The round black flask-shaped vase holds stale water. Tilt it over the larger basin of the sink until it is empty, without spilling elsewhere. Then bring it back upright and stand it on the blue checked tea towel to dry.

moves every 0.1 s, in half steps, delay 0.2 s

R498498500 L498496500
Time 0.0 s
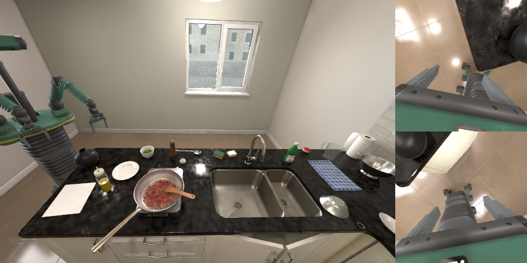C533 R190687487500600500449500414110e129570497 L269698559500600500449500414110e206584574

hold
L496498500e507502518
Le510502530
R496496500 Le512502531
R492496498 L498496496500502498460
R484494493 L495494488502506496460e500498508
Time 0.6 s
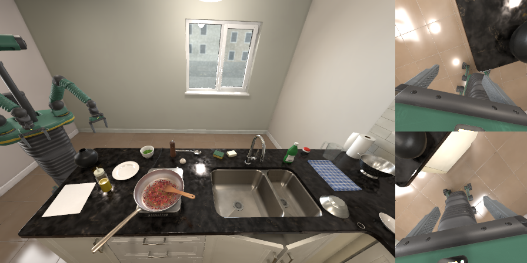C533 R190687487500600500449500414110e129570497 L269698559500600500449500414110e208584578

R473492485 L493494476502512492460e494496496
R459488478 L492492464503518488460
R449486473 L490490452505524486460
R444486471 L487490445507528482460
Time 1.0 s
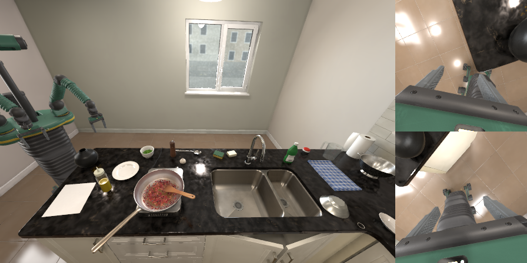C533 R185686484500600500449500414110e125569498 L268698554505600501442504419064e206583578

R449488473 L487490441507532480471
R461490480 L487490439507532480500
R477492489 L489490438507532482500
R490496497 L489490440507532480500
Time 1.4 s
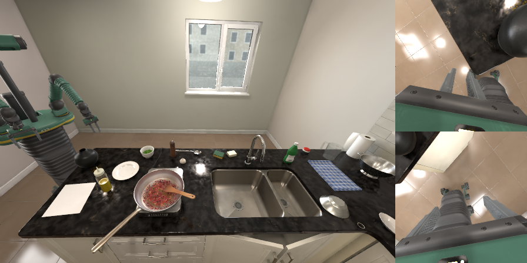C533 R176684479500600500449500414110e117568501 L266696542519598504427517434021e201581572

R496498500 L489490440507532480500
L489490440507530480500
L489488438507530482500
L489488438505532480500
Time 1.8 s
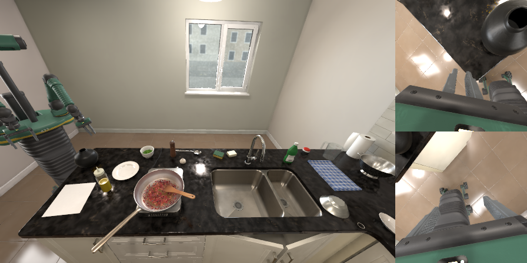C533 R175684478500600500449500414110e117568502 L264695531532595503418529451021e195579565

L489488438505532480500
L489488438507532480500
L489488438507532480500
L487490439507532480500
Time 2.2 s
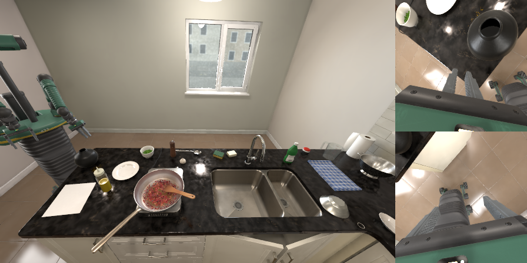C533 R174684478500600500449500414110e117568502 L263693518545589499414543472021e190579559

L487490439507530482500
L487488439507530480500
L487488439507532480500
L487488439507532480500e487508479
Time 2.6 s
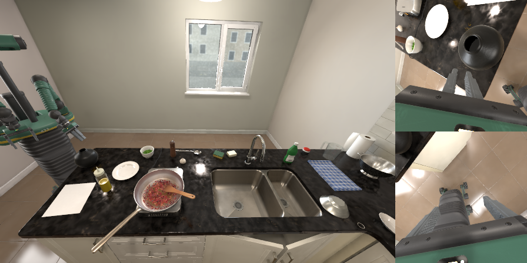C533 R174684478500600500449500414110e117568502 L260692505556583492417555494021e185581552

L489488440505530482500e499510486
L489488446505528482500e503508490
L490490454503524486500e505508490
L492492468503518490500e506506494
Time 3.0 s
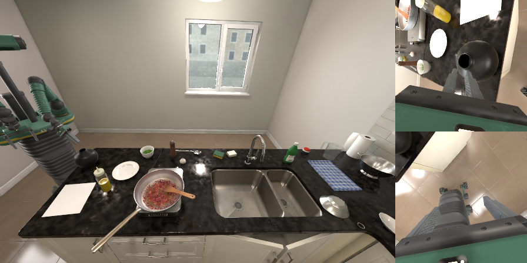C533 R174684478500600500449500414110e117568502 L258690490565574481428567517021e183583549

L495494480502510494500e506504496
L498494494500504496500
hold
hold
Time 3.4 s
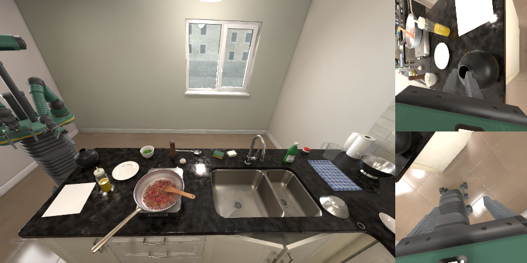C533 R174684478500600500449500414110e117568502 L257689485567571477433571524021e184583548

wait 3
R498496502
R498494502 L498494504
hold
R498496504 L498496504
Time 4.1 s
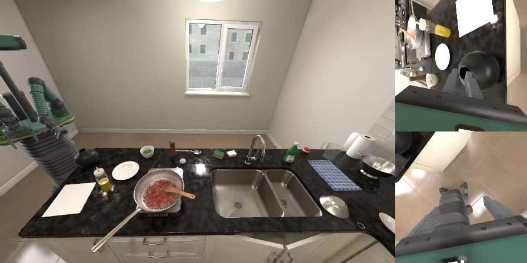C533 R174683478500600500449500414110e116568502 L257689485567571477433571524021e184583548

hold
hold
L510508505
L522518509
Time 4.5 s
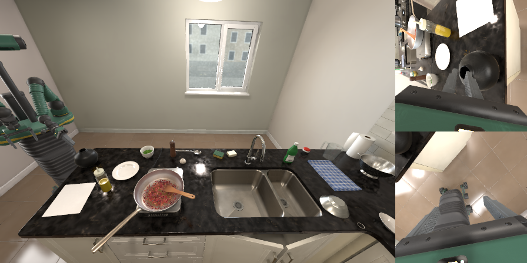C533 R174683479500600500449500414110e116568502 L257688486567571477433571524021e184583548

L537530510
L545538510
L544540508
L540536500
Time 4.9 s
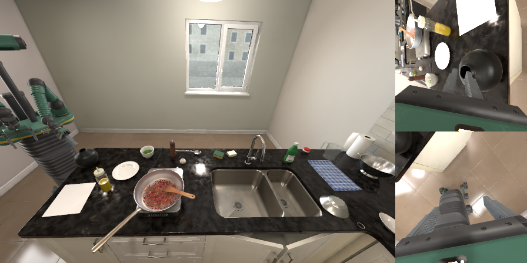C533 R174683479500600500449500414110e116568502 L262693487567571477433571524021e188587545

L534534494
L532532492
L530528490
L528526491
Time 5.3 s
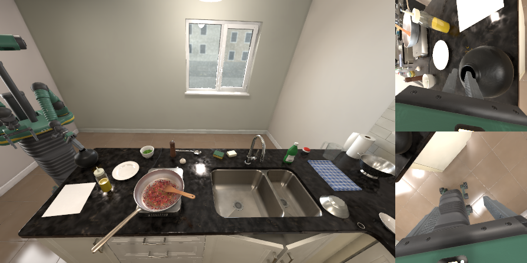C533 R174683479500600500449500414110e116568502 L271702486567571477433571524021e194594540

L526524493
L522520493
L518518495
L516514495
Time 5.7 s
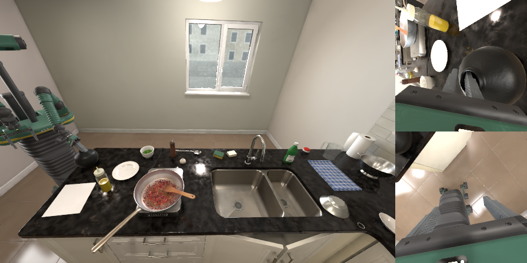C533 R174683479500600500449500414110e116568502 L277709484567571477433571524021e198600537

L510508497
hold
hold
hold
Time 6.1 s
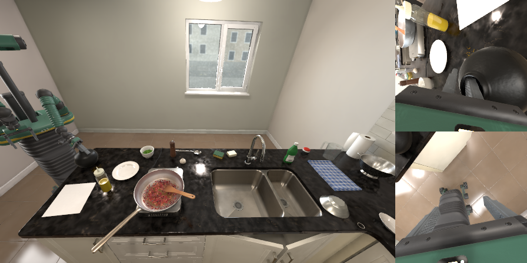C533 R174683478500600500449500414110e116568502 L280712483567571477433571524021e200603536

hold
L496496502500500500479
hold
hold
L496494504
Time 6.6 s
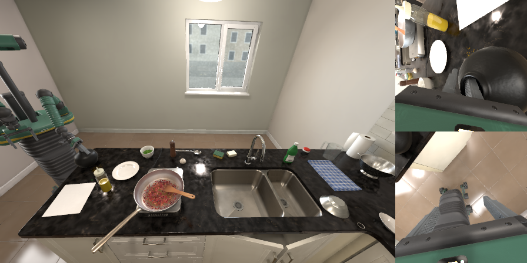C533 R174683479500600500449500414110e116568502 L279712483567571477433570524011e200603536

hold
hold
hold
hold
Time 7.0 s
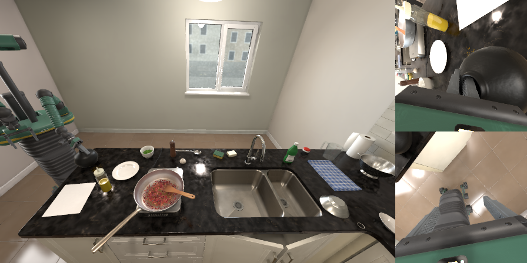C533 R174683478500600500449500414110e116568502 L279712483567570477434571524011e200603536

hold
L494492504
hold
hold
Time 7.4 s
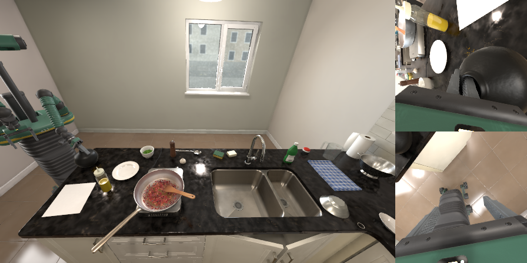C533 R174683478500600500449500414110e116568502 L280712483567570477434571524011e200603536

L496492506
hold
hold
L494478504
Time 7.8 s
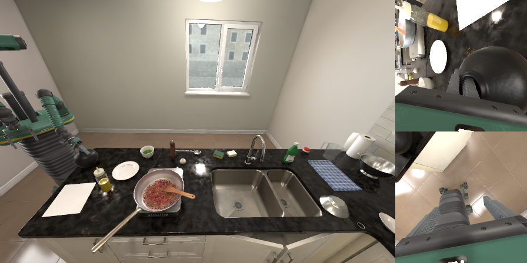C533 R175683478500600500449500414110e116568502 L279712483567570477434571524011e200603537

L494460504
L496434504
L494410504
L494390506
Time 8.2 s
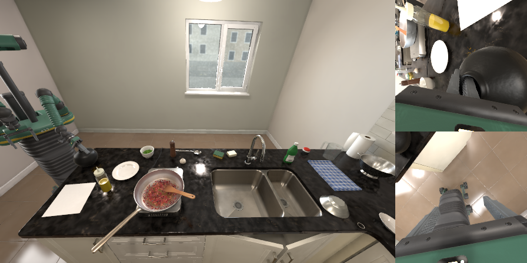C533 R175683478500600500449500414110e116568502 L279707483567571477433571524011e198598538

L497384510
L501382518
L503384524
L504386532
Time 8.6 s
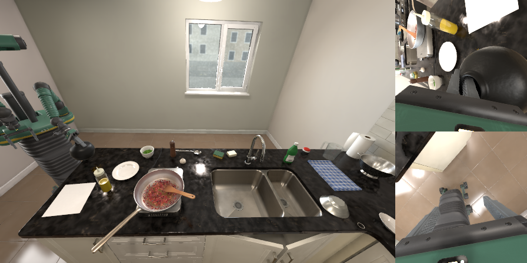C533 R174683478500600500449500414110e116568502 L279686485566571477433570524011e193587549

L504386536
L504386538
L504388540
L504396538
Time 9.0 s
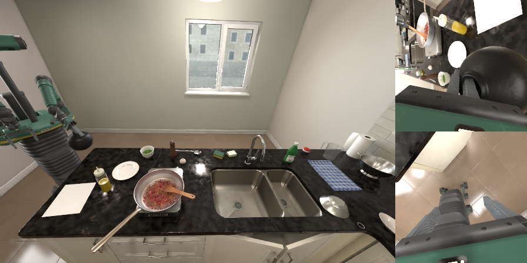C533 R175683479500600500449500414110e116568502 L280661492566571477433570524011e190578562

L504406534
L501426524
L499448516
L498470508
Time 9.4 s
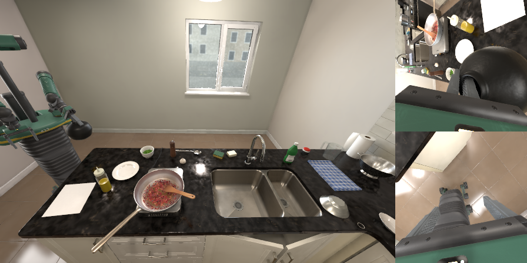C533 R175683479500600500449500414110e116568502 L282644499567571477433570524011e185574570

hold
hold
hold
hold
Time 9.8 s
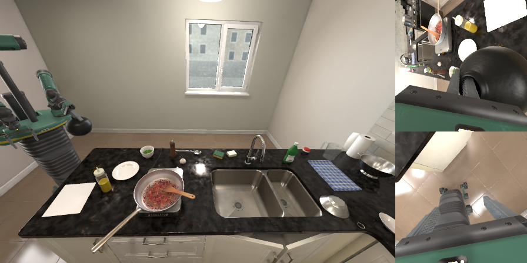C533 R175683479500600500449500414110e116568502 L282641499567570476434571524011e184573571

L492492502500500502500
hold
B499504497
B498510490
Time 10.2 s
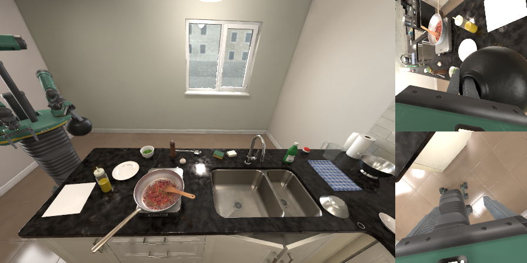C533 R175683479500600500449500414110e116568502 L282641499567571476433571524011e184573571

L496492506500500502500 B497517483
B495524477
B494532471
L499494514 B493538464
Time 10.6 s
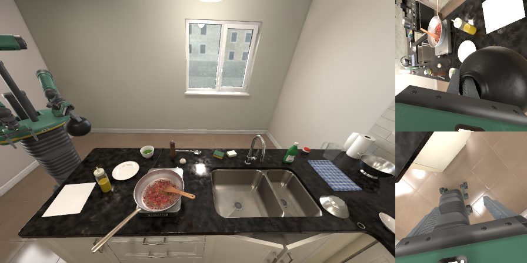C533 R173684480500600501445501416110e116568509 L281641497566571474434571526011e187573575

B492544458
B491549453
B491554448
B491558444
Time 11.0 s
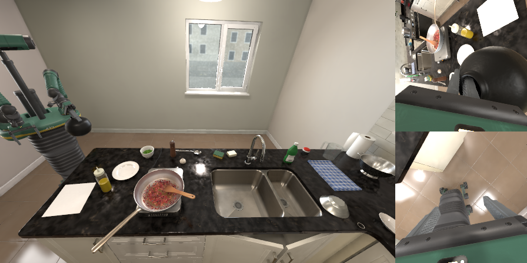C533 R171683493500600500436500423110e118568528 L281641497562571467438571533011e197573585

B490562441
B490565438
B490568435
B490570433
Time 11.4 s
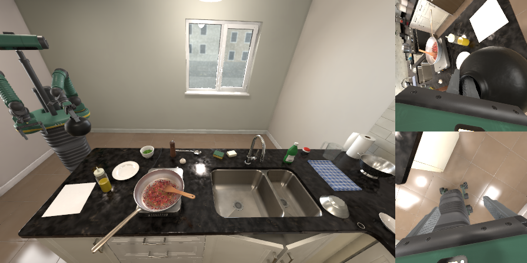C533 R170683509500600500424500435110e124568554 L279641494556571457444571544011e212573596

B489571432
B489571432
B489570433
B489569434
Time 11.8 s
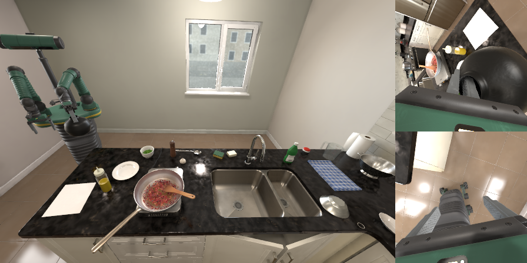C533 R174683529500600500412500452110e137568582 L277641492546571446454571554011e232573605

B490567436
B490564439
B490561442
B491557446
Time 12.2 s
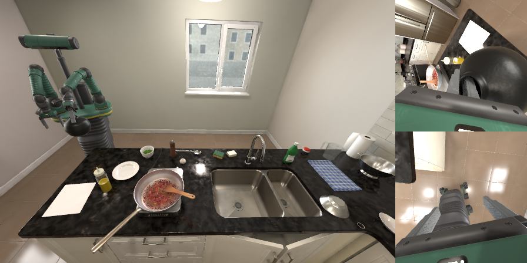C533 R181683549500600500404500473110e155568605 L274641490533571437467571563011e252573609

B492552450
B492547455
B492541461
B494535467
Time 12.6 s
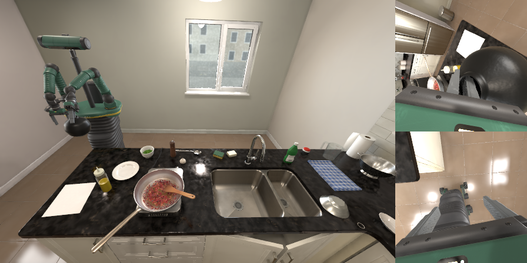C533 R189683560500600500401500486110e172568621 L273641489523571433476571567011e268573610

B495528473
B496521479
B497514486
B498507493
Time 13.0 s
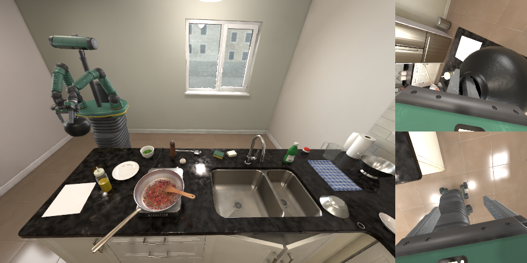C533 R195683567500600500400500496110e182568629 L271641489516571431483571569011e277573610

hold
hold
hold
hold
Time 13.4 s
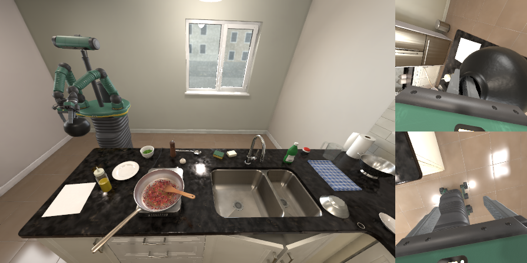C533 R195683568500600500400500498110e183568630 L270641489516571431484571569011e278573610

hold
L502492506
B500501500
B500504500
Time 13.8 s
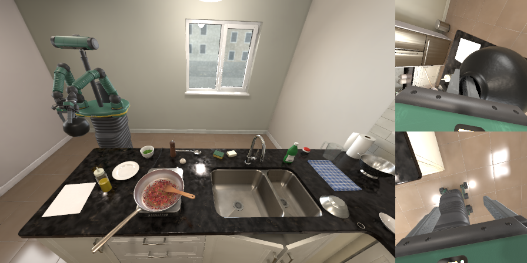C533 R195683568500600500400500498110e183568630 L270641489516571431484571569011e278573610

B501508500
B502513500
B502517500
B502521499
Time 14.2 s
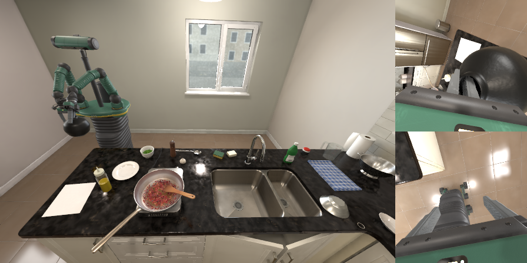C533 R197683568500600500400500498110e187568630 L271641488516571431484571569011e282573609

B502525499
B503530500
B504533500
B504537499
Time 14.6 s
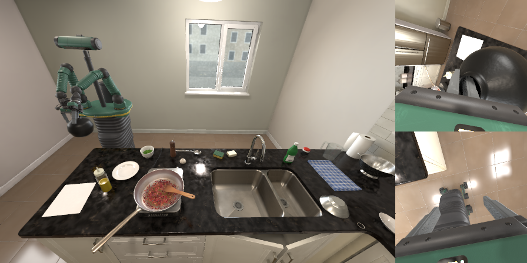C533 R208683567500600500400500498110e198568629 L283641487516571431484571569011e293573609

B504540499
B505544499
B505547499
B505551499
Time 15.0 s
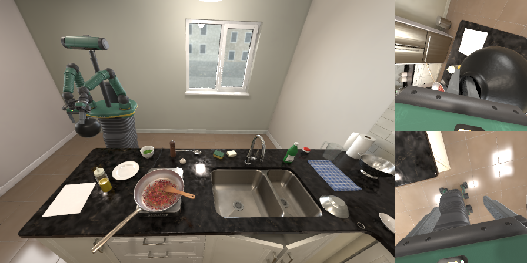C533 R225683566500600500400500498110e215568628 L300641486516571431485571569011e310573607

B505554500
B506557500
B507559499
B507562499
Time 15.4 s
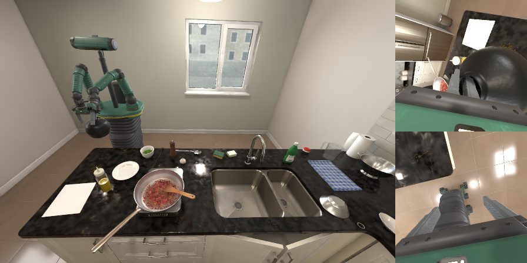C533 R246683564500600500400500498110e238568626 L320641484516571431485571569011e333573605

B507564499
B507566499
B507568499
B507570499
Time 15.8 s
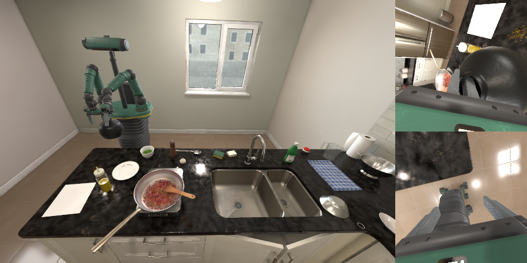C533 R273683562500600500400500498110e266568624 L347641481515571431485571569011e361573602

B507571499
B508572499
B508573498
B508574498
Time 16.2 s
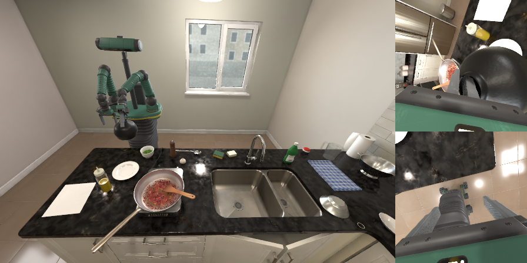C533 R308683559500600500400500499110e297568621 L381641478515571431485571569011e392573599

B508575499
B508575499
B508575499
B508575499
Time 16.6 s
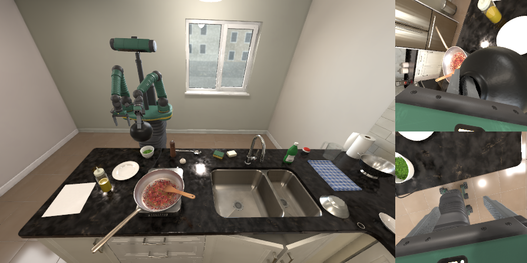C533 R336683556500600500400500499110e330568618 L409641475515571431485571569011e425573596

B508574499
B507573499
B507573499
B508572499
